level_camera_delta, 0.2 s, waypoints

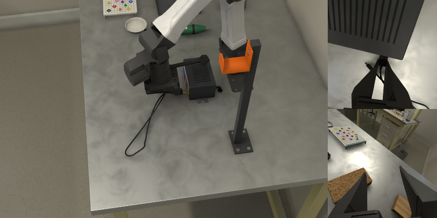R -110 1000 1638, -72 35 -59, -68 -50 54, 75. L 23 1089 896, 5 98 16, 14 16 -98, 17. Camera 1118, -1 80 60, 100 2 0

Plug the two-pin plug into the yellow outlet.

L505493497502499501490
